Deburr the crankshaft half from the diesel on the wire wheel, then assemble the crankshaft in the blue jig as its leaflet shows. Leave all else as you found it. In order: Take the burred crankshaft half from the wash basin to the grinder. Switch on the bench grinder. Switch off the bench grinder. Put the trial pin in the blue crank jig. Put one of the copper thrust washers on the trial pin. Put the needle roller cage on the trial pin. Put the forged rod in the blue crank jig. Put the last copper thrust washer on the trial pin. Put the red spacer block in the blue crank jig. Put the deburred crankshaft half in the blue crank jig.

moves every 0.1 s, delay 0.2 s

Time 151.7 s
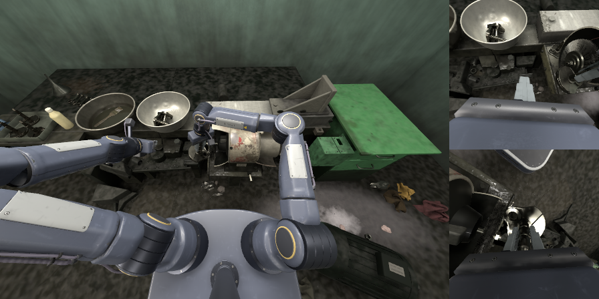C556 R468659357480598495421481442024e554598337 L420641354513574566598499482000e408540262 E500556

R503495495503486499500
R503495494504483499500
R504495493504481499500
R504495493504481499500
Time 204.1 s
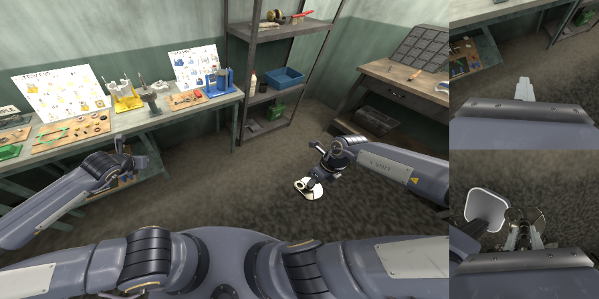C551 R588639320500600500587500549024e596540251 L413633343500577564600500500000e372585238 E504551

B538487516
B542485519
B548483521
B552482522
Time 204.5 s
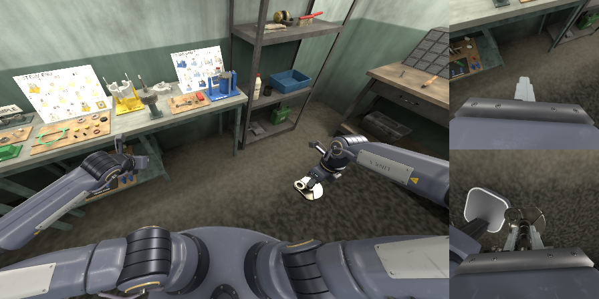C551 R590640321500600500587500550024e598541252 L415633344500577564600500500000e374586238 E504551

B557481524
B561480526
B564479528
B566478529
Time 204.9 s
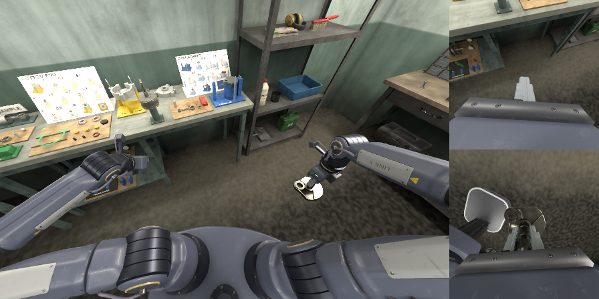C551 R593641326500600500587500550024e601542255 L418634348500577564600500500000e377587241 E504551

B567477529
B571476530
B572476531
B573475532
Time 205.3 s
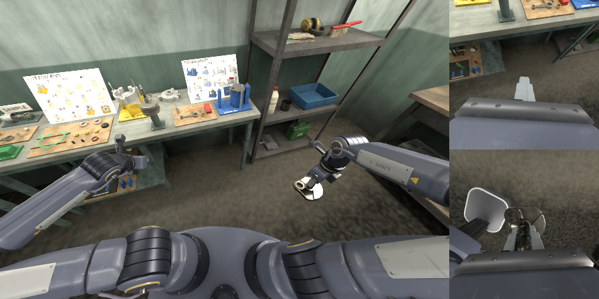C551 R590640319500600500587500549024e598541252 L415633343501577564600500499000e373586239 E504551

B573475532
B575475532
B573476531
B575475532
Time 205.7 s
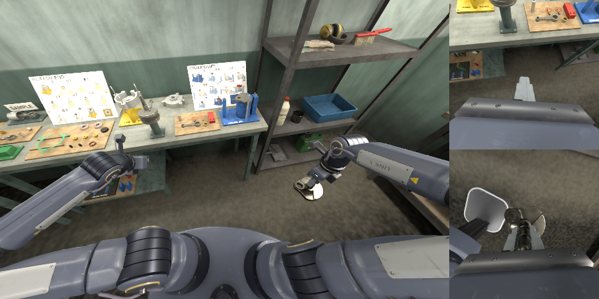C551 R591641326500600500587500549024e598543255 L416635349500577564600500500000e374587242 E504551

B573475531
B572476531
B569477530
B565478528
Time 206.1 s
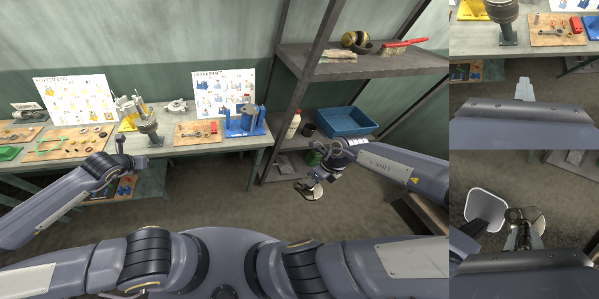C551 R588638319500600500588500548024e594540247 L413632344501577564600500499000e369584238 E504551

B564478527
B559480526
B556481524
B552482522
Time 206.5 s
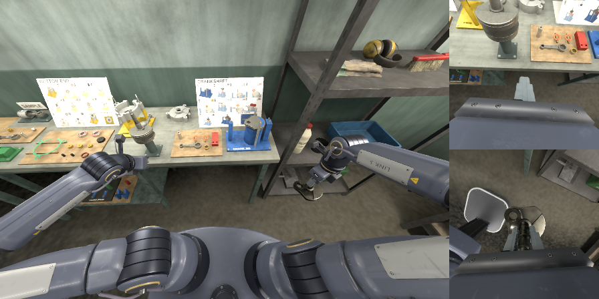C551 R589642324500600500587500550024e596543252 L414636346500577564600500500000e372588239 E504551

B549483521
B543485519
B537487516
B533488514
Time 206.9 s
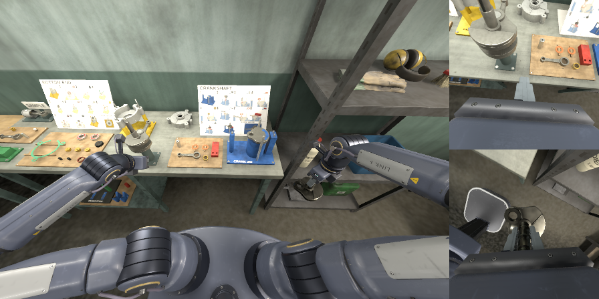C551 R586643317500600500587500549024e594544250 L411637342501577564600500499000e370589237 E504551

B527490512
B522492510
B517494507
B511496505
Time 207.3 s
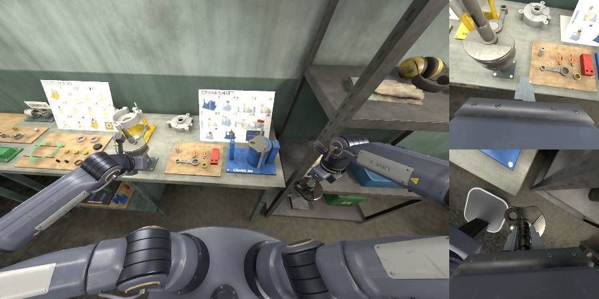C551 R587638319500600500587500549024e594539250 L411631343501577564600500499000e370584238 E504551

hold
hold
hold
hold
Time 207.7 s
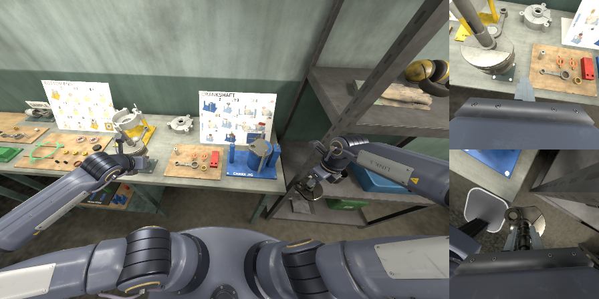C551 R589641319500600500587500549024e596542252 L414634343500577564600500499000e373587238 E504551

hold
hold
hold
hold
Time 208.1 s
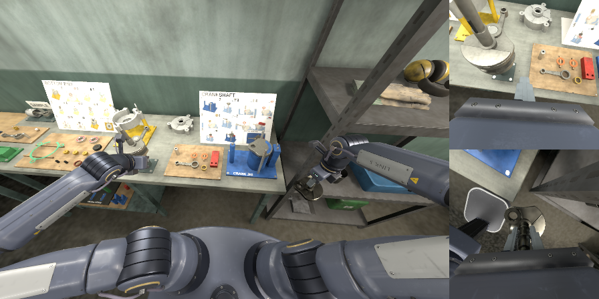C551 R589641320500600500587500549024e597542253 L414634344500577564600500499000e373587239 E504551

hold
hold
hold
hold
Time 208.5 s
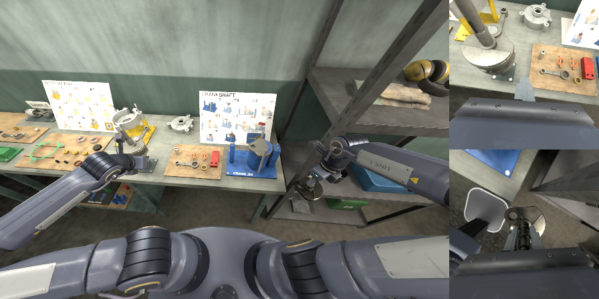C551 R589641320500600500587500549024e597542253 L414634344500577564600500499000e373587239 E504551

hold
hold
hold
hold
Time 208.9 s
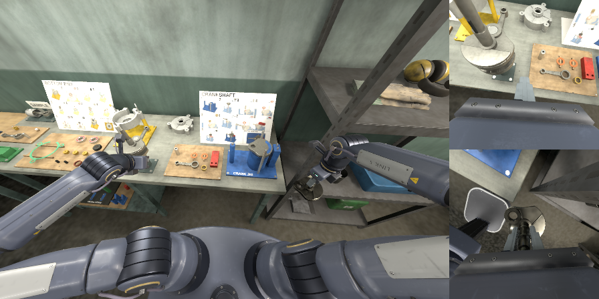C551 R589641320500600500587500549024e597542253 L414634344500577564600500499000e373587239 E504551

hold
hold
hold
hold
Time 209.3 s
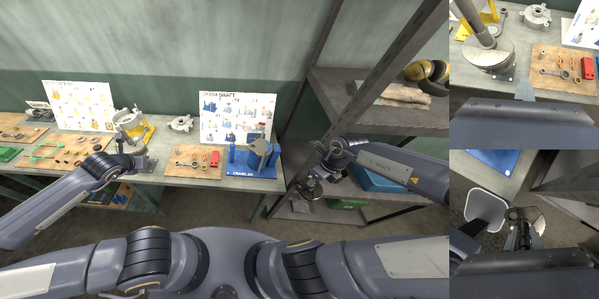C551 R589641320500600500587500549024e597542253 L414634344500577564600500499000e373587239 E504551

hold
hold
hold
hold
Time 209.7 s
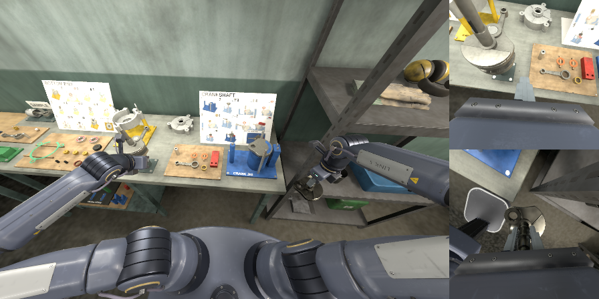C551 R589641320500600500587500549024e597542253 L414634344500577564600500499000e373587239 E504551

hold
hold
hold
hold
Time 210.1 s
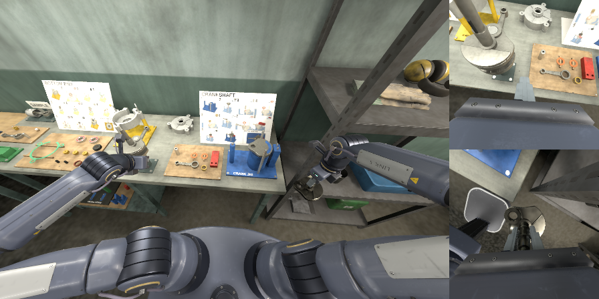C551 R589641320500600500587500549024e597542253 L414634344500577564600500499000e373587239 E504551

hold
hold
hold
hold
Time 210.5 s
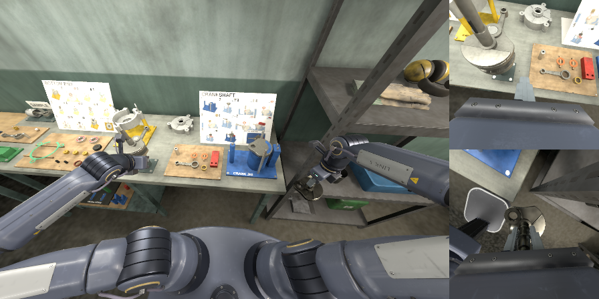C551 R589641320500600500587500549024e597542253 L414634344500577564600500499000e373587239 E504551

hold
hold
hold
hold
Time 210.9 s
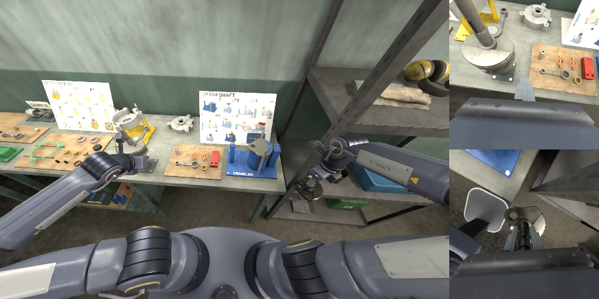C551 R589641320500600500587500549024e597542253 L414634344500577564600500499000e373587239 E504551

hold
hold
hold
hold
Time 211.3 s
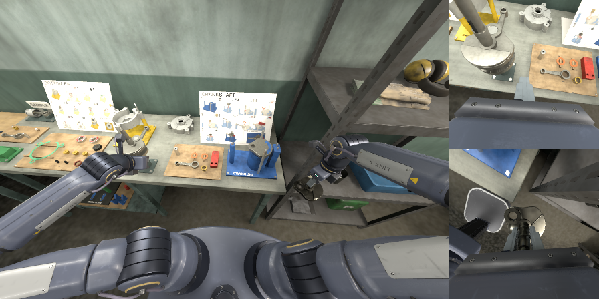C551 R589641320500600500587500549024e597542253 L414634344500577564600500499000e373587239 E504551

L507503510500498500539
L515506522500496500500
L523509534500494500500e501485560
L527511540499493500500e504490571
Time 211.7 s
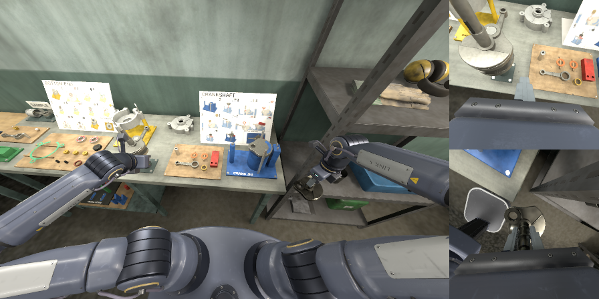C551 R589641320500600500587500549024e597542253 L416635347499577564600500501000e373586242 E504551

L530512543499492500500e509497578
L529513542500492500500e513504574
L522518532500494500500e511512557
L515523523500496500500e508518543
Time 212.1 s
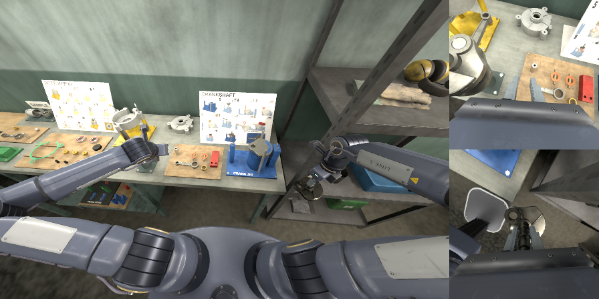C551 R589641320500600500587500549024e597542252 L425640361494578563600500510025e374581269 E504551

L506525513
L502521506
L499513501
hold
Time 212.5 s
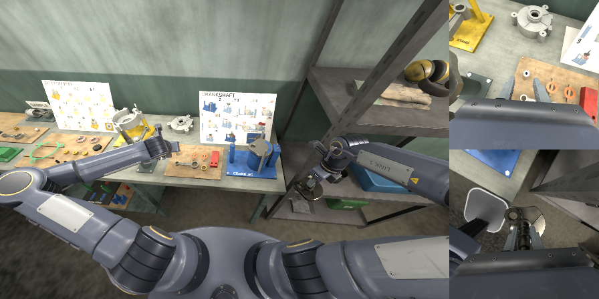C551 R589641320500600500587500549024e597542252 L431650372489578562599500516039e377588287 E504551

hold
hold
hold
hold
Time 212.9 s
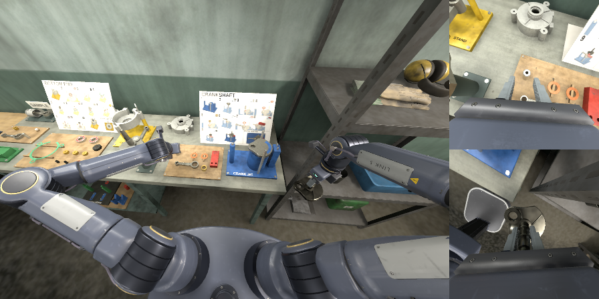C551 R589641320500600500587500549024e597542252 L431652373490578562599500516039e377590289 E504551

hold
hold
hold
hold
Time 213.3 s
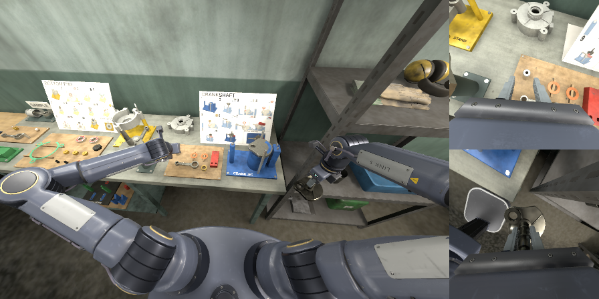C551 R589641320500600500587500549024e597542252 L431652373490578562599500516039e377590289 E504551

hold
hold
L501508507500499500500
L503517515
